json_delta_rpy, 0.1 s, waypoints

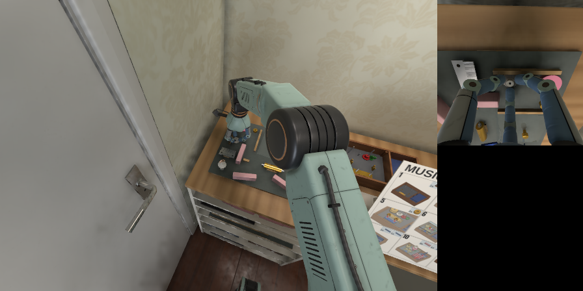R 543 349 29, 0 0 -100, 87 -49 0, 20, tips 0 -18 146, 16 9 146, -16 9 147. Base. Camera 40 236 698, 54 20 -82, 36 -93 0

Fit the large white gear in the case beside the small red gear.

{"arm": {"position": {"x": 0.1, "y": 0.0, "z": -2.0}, "rotation": {"roll": 0.3, "pitch": -0.2, "yaw": 0.1}, "grip": 0.13, "thumb": {"thumb_x": 0.0, "thumb_y": 2.0, "thumb_z": 0.0}, "index": {"index_x": -2.0, "index_y": -1.0, "index_z": 0.0}, "middle": {"middle_x": 2.0, "middle_y": -0.9, "middle_z": 0.0}}, "base": {"forward": 0.0, "left": 0.4, "turn_left": 0.0}}
